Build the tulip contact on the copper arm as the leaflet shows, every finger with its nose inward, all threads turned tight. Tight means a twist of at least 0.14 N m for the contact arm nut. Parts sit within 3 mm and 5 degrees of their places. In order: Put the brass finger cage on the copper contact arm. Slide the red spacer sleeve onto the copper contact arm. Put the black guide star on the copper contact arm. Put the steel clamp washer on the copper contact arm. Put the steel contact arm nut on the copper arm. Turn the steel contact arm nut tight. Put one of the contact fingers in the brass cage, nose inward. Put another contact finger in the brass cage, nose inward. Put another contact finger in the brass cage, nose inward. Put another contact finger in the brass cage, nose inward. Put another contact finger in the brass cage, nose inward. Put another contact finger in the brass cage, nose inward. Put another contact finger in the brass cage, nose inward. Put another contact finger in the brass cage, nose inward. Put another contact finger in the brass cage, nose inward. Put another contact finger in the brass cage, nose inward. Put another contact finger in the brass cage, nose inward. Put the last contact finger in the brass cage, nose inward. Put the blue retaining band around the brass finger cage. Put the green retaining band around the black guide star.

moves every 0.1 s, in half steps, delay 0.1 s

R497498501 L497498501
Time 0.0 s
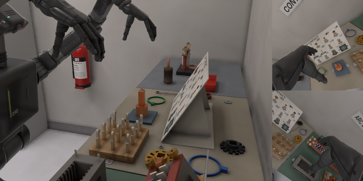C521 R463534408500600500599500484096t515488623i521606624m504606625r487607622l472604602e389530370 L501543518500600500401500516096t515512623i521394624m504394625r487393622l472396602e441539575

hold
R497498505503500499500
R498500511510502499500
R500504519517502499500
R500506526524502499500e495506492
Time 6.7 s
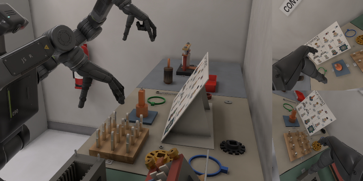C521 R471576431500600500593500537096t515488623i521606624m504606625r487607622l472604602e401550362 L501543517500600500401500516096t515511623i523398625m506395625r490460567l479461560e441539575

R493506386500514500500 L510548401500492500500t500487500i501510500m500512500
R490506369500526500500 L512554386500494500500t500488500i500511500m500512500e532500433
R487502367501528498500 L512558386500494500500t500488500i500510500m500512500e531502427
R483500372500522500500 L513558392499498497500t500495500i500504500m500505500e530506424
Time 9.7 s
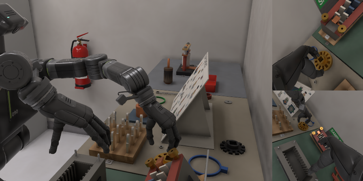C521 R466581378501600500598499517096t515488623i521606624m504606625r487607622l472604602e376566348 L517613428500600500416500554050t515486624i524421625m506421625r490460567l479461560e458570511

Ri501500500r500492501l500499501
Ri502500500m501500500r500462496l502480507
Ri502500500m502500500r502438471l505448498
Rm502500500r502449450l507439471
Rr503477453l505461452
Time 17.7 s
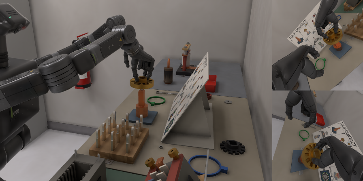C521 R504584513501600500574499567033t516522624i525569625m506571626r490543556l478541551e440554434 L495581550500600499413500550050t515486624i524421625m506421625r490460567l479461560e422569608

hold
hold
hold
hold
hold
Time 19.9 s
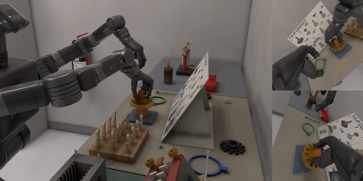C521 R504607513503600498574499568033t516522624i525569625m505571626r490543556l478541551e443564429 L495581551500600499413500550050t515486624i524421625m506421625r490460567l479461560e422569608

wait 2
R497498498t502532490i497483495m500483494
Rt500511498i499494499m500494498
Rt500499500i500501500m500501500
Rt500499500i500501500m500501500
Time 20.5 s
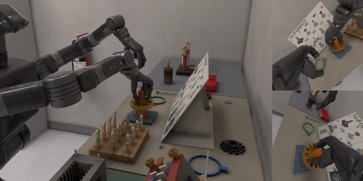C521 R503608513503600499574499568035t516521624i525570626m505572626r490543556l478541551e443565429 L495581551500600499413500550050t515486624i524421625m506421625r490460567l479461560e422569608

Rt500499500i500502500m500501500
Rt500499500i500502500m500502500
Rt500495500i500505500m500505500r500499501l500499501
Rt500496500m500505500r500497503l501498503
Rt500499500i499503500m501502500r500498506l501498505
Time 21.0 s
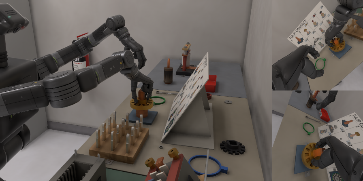C521 R503608513503600498574499568044t516516624i525575626m506577626r490542557l478541552e443565429 L495581551500600499413500550050t515486624i524421625m506421625r490460567l479461560e422569608

Rm501499500
Rt499502500m500498499r500500503
Rm500499499r500500502l500500502
R497496498t499498500i500502500m500502500r500500502
R497482498t500497500i500503500m500503500r500500503l500500502
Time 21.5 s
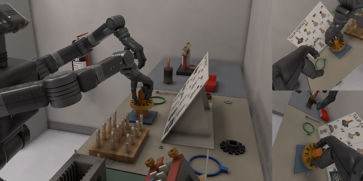C521 R503608513503600498574499568045t515517624i524577626m506576625r490540563l479539557e443565429 L495581551500600499413500550050t515486624i524421625m506421625r490460567l479461560e422569608

R497462498r500500503
R498434499l500500502
R496414495500502500500
R488414478500514500500
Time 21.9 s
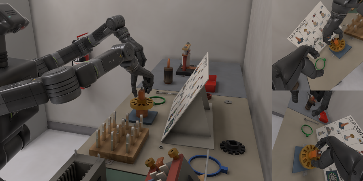C521 R503598513503600498574499567050t515514624i524579626m506579625r490540566l478539559e443562430 L495581551500600499413500550050t515486624i524421625m506421625r490460567l479461560e422569608

R481424452500526500500l501500500e484446470
R472448419502538501500e481446435
R462470394502548501500e474448411
R458490382502552501500
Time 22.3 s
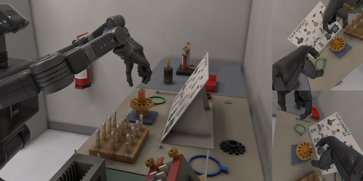C521 R499585501502600498587499550050t515514624i524579626m506579625r490540566l479539559e439551423 L495581551500600499413500550050t515486624i524421625m506421625r490460567l479461560e422569608

R457496383501552503500
R456504385501552503500
R456508385499550502500e460478422
R454512384501544503500e458484422
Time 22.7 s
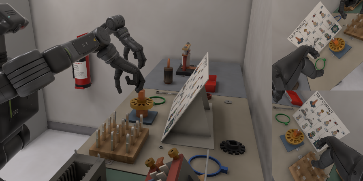C521 R490585477501600499599499514050t515514624i524579626m506579625r490540566l479539559e432545403 L495581551500600499413500550050t515486624i524421625m506421625r490460567l479461560e422569608

R456516385501538503500e458494422
R458520389501534503500e458504425
R460524397500532500500e458508432
R468526424500526500500
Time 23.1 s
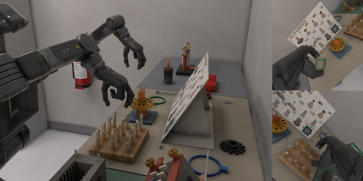C521 R480589453500600500599500486050t515514624i524579626m506579625r490540566l479539559e422543386 L495581550500600499413501550050t515486624i524421625m506421625r490460567l479461560e422569608

R480524454499518502500
R491516477499510502500
hold
hold
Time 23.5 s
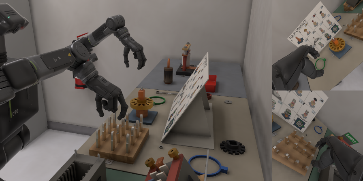C521 R477594444500600500597500475050t515514624i524579626m506579625r490540566l479539559e418545379 L495581551500600499413500550050t515486624i524421625m506421625r490460567l479461560e422569608

hold
hold
R496490499e506506499 L497488498e501496498
R496476499e509510497 L494474498e505492496
R497462498e508504498 L494462498e506482494
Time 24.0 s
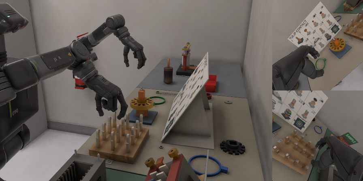C521 R477592445500600500597500475050t515514624i524579626m506579625r490540566l479539559e418546379 L495579551500600499413501550050t515486624i524421625m506421625r490460567l479461560e422569608

R497452498e509500501 L497452498e510480492
R497450498e508492503 L497448498501500498500e511474490
R498448499e503484502 L497448498e507466493
R498458499e502480504 L498458499e502466494
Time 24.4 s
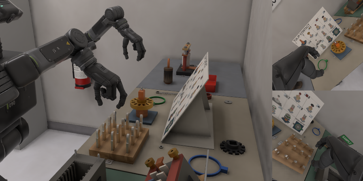C521 R477582445500600500597500475050t515514624i524579626m506579625r490540566l479539559e420545378 L494569551501600499413501550050t515486624i524421625m506421625r490460567l479461560e424565606

R498458499e502478504 L498456499e504466493
R498454499e501476503 L499452497e504464493
R497454498e501476503 L498452496e504462493
R498454496e501476503 L498452496e504462493
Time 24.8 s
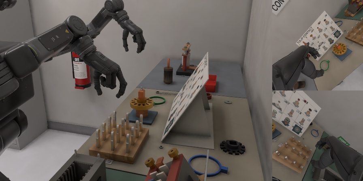C521 R477573445500600500597500475050t515514624i524579626m506579625r490540566l479539559e420540379 L495560551501600499413501550050t515486624i524421625m506421625r490460567l479461560e425557605

R499458497e502478504 L498458499e503466495
R499460497e502478504 L498460499e503468495
R498458499e504480505 L499458497e504468493
R497458498e506482506 L498458496500500500500e507470493
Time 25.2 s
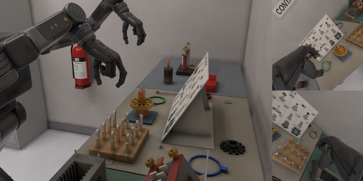C521 R477564444500600500597500475050t515514624i524579626m506579625r490540566l479539559e420535380 L495551551501600499413501550050t515486624i524421625m506421625r490460567l479461560e425550604

R497458498e506484506 L497458498e507470493
R497464498e507492507 L497462498e508476491
R498474499e510502507 L499472497e507484493
R499486497e508510505 L499486497e506492494
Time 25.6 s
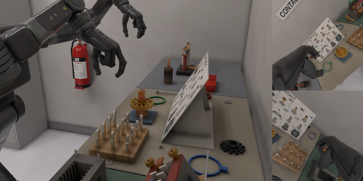C521 R477556445500600500597500475050t515514624i524579626m506579625r490540566l479539559e421532381 L495543551501600499413501550050t515486624i524421625m506421625r490460567l479461560e427544602

Re505512503 Le505500496
hold
L494494498500500500500
R496494499500500500500
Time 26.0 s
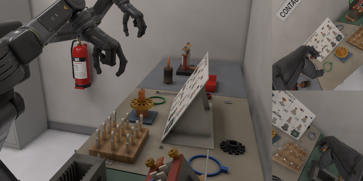C521 R477556444500600500597500475050t515514624i524579626m506579625r490540566l479539559e423534382 L495543551500600500413501550050t515486624i524421625m506421625r490460567l479461560e427543601

hold
B502504499
B506512497
R500498500 B512522494
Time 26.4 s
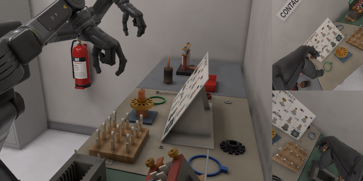C521 R477555445500600500597500475050t515514624i524579626m506579625r490540566l479539559e423534383 L495542551501600500413501550050t515486624i524421625m506421625r490460567l479461560e428543602

B517531491
L508504510499500502500 B522540488
B525547486
L502500504 B528552485
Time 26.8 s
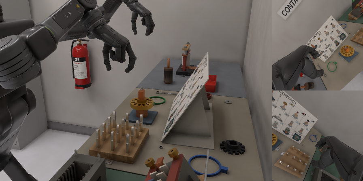C521 R486555454500600500596500472050t515514624i524579626m506579625r490540566l479539559e429534392 L507543560500600500415500552050t515486624i524421625m506421625r490460567l479461560e439543611

B530554484
B531556483
B531557483
B530555485
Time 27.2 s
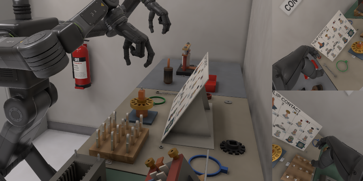C521 R502555470500600500594500467050t515514624i524579626m506579625r490540566l479539559e441534410 L528543574500600499418500557050t515486624i524421625m506421625r490460567l479461560e462543628

L495496497 B528551486
B525546487
B520538488
B516530491
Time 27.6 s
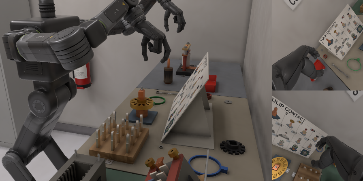C521 R517556484500600500593500463050t515514624i524579626m506579625r490540566l479539559e453534426 L548543587500600499420500560050t515486624i524421625m506421625r490460567l479461560e484543643

B511521494
B506511497
hold
hold
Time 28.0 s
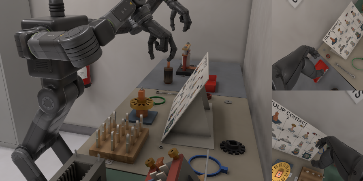C521 R522555488500600500592500462050t515514624i524579626m506579625r490540566l479539559e458534432 L554543590500600499421500561050t515486624i524421625m506421625r490460567l479461560e494543649

hold
hold
hold
hold
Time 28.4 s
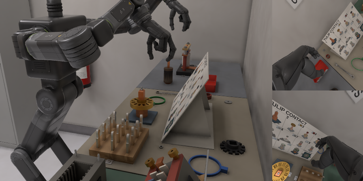C521 R521555487500600500592500462050t515514624i524579626m506579625r490540566l479539559e459534433 L553543589500600500421500561050t515486624i524421625m506421625r490460567l479461560e494543649

hold
hold
hold
hold
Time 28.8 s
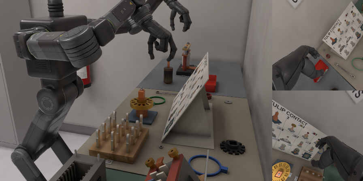C521 R521555487500600500592500462050t515514624i524579626m506579625r490540566l479539559e459534433 L554543590500600499421500561050t515486624i524421625m506421625r490460567l479461560e494543649

hold
Re500500500 Le493486507
Re500500500 Le486474515
Re500500500 Le482468517
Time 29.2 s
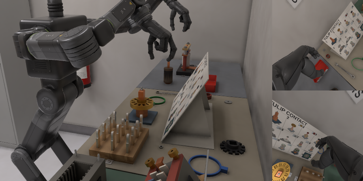C521 R522555487500600500592500462050t515514624i524579626m506579625r490540566l479539559e459534433 L554543590500600500421500561050t515486624i524421625m506421625r490460567l479461560e493542650

Le483472515
Le485472512
Le481468514
Le482472512
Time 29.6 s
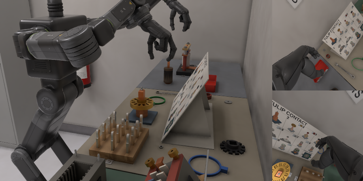C521 R521555487500600500592500462050t515514624i524579626m506579625r490540566l479539559e459534433 L554543590500600500421500561050t515486624i524421625m506421625r490460567l479461560e490536653

Le483474511
Le486472507
Le487472506
Le487474506
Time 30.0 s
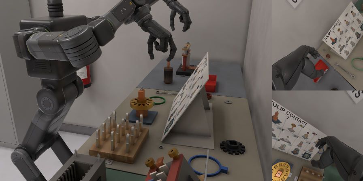C521 R521555487500600500592500462050t515514624i524579626m506579625r490540566l479539559e459534433 L554543590500600500421500561050t515486624i524421625m506421625r490460567l479461560e487529655

hold
hold
hold
R490500475500488500500 L514520490t500503500i500497500m500497500
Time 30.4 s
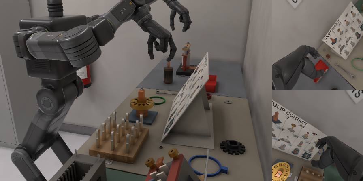C521 R521555487500600500592500462050t515514624i524579626m506579625r490540566l479539559e459534433 L554543590500600499421500561050t515486624i524421625m506421625r490460567l479461560e485526656

R485502447500476500500 L533544479
R477508415501464498500 L550568463e528506475
R470514397501454498500 L562582457500502500500
R464520388500446500500 L567594456
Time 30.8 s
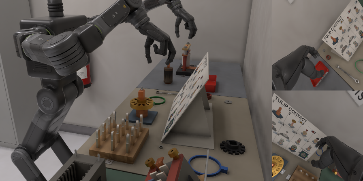C521 R518557475500600500598500481050t515514624i524579626m506579625r490540566l479539559e450537424 L562554585499600500421500561055t515488624i524418625m506418625r490460567l479461560e489527653

R465524393500442500500 L569594457501502498500
R466530399500438500500 L570594459
R468534407500436500500 L570596459e548530441
R478534435500448500500 L568598461499502497500e542532439
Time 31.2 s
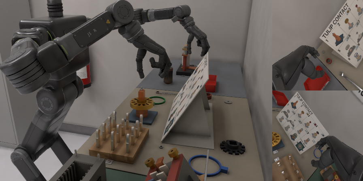C521 R511563452500600500597500524050t515514624i524579626m506579625r490540566l479539559e427545412 L577574575499600500422499562056t515489624i524418625m506418625r490460567l479461560e498532643

R487530461501464498500 L565602463e543540435
R494522484500480500500 L549614472e532554444
R498504496498492499500 L532612480e521556457
L517610492499502497500e515554467
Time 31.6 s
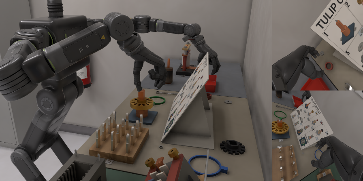C521 R508569445500600501589500546050t515514624i524579626m506579625r490540566l479539559e419549409 L589597568499600500423499563056t515489624i524418625m506418625r490460567l479461560e507541629

L508596495e506546476
R496498502 L500566500
L499538502500500500500
L500512500
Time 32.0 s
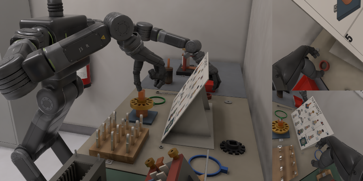C521 R508569445500600500589500546050t515514624i524579626m506579625r490540566l479539559e419549409 L591615567500600500423500564056t515489624i524418625m506418625r490460567l479461560e509550624

hold
hold
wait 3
R499498504 L498496503
hold
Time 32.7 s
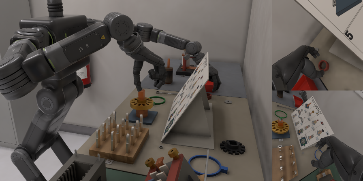C521 R508569445500600500589500546050t515514624i524579626m506579625r490540566l479539559e419549409 L591616567500600500423500564056t515489624i524418625m506418625r490460567l479461560e509551623

hold
L499498502
hold
L497502501500498500500
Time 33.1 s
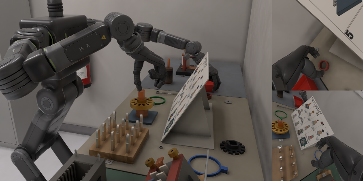C521 R508569445500600500589500546050t515514624i524579626m506579625r490540566l479539559e419549409 L591616568500600500423500564056t515489624i524418625m506418625r490460567l479461560e509551624

L497524501500482500500
L499548502500470500500
L499550502500476500500
L497536501500488500500t500496500i500503500m500503500
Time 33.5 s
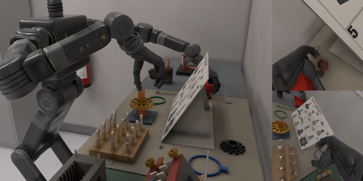C521 R508569445500600500589500546050t515514624i524579626m506579625r490540566l479539559e419549409 L591622568500600500416500555056t515489624i524418625m506418625r490460567l479461560e509553623

L497518501t500490500i500508500m500508500
Lt500487500i500512500m500512500
Lt500489500i500512500m500511500
L497498501t501491498i500502499m500504498r500500499l500500499
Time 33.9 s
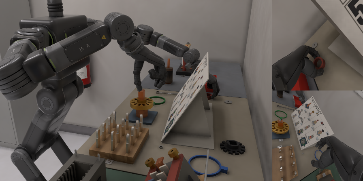C521 R509569445500600500589500546050t515514624i524579626m506579625r490540566l479539559e419549409 L591627568500600500414500550042t515482624i524425626m506424626r490460567l479461560e509555622

Lt503473493i499508498m500510496r500500497l501500497
Lt504458484i498516495m499517492
Li498519495m499520493r500500497l501499497
L499494502t504459484i497522494m500524492r500500497
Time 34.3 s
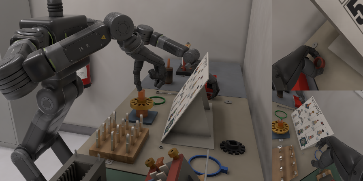C521 R508569445500600500589500546050t515514624i524579626m506579625r490540566l479539559e419549409 L591627568500600500414500550039t516479624i524426625m506424625r490460564l479461557e509555622

L497482501500498500500t502466488i498519495m500520493r500500497l500500498
L493466503500494500500t502471491i498516496m500518495r500500497l500500498
L474448507500480500500t502470491r500500497l500500498
L456438512500464500500i498515497m500517495l500499498e482460550
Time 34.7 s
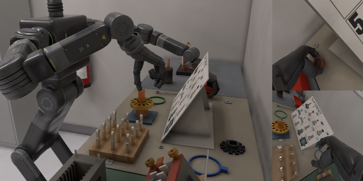C521 R509569445500600500589500546050t515514624i524579626m506579625r490540566l479539559e419549409 L591624568499600500413499549039t515479624i524426625m506425625r490460561l479460555e509553623

L438424514501458498500t502468489i498516496m500518494r500499497l500499498
L424410515500462500500t503464487i498518495m500520493
L415402509500470500500t503460485i498521495m499522492l500499499
L412400500500478500500t503458483i498522494m499523491r500499499l500499499
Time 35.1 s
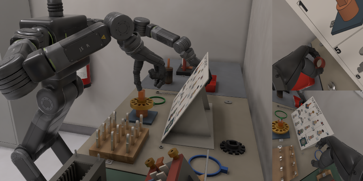C521 R508569445500600500589500546050t515514624i524579626m506579625r490540566l479539559e419549409 L579609571500600500403500524039t515479624i524426625m506425625r490459557l478459552e504544635

L408412480499482502500e482460524
L401428457501482503500t504458483i497521494r499499499
L398448436501480503500
L398462419501480503500
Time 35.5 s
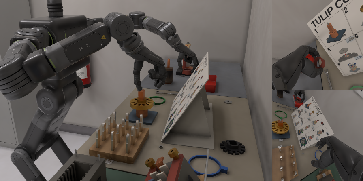C521 R508569446500600500589500546050t515514624i524579626m506579625r490540566l479539559e420549409 L560591567501600500400501509038t515479624i525427625m506425625r490458556l478458551e500536641

L402474409501480503500e539472425
L404482406501480503500e542468410
L405486404501480503500e541466390
L408492404501478503500e537474378
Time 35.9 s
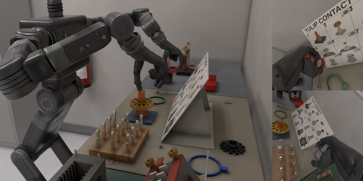C521 R509569445500600500589500546050t515514624i524579626m506579625r490540566l479539559e420549409 L540585550501600500400501494038t515479624i524427625m506425625r490458556l478458551e507530627

L407494401502478501500e531482365
L409496405499478502500e513462363
L409500405499478502500e493434354
L414502408500478500500e480444355
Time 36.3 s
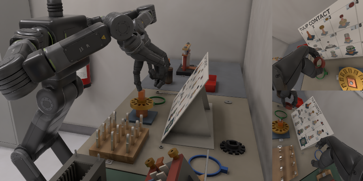C521 R508569445500600500589500546050t515514624i524579626m506579625r490540566l479539559e420549409 L520584529500600500402500478038t515479624i524427625m506425625r490458556l478458551e512524600

L428508427500480500500e481484383
L447516449499484502500e487510417
L471516474499490502500
hold
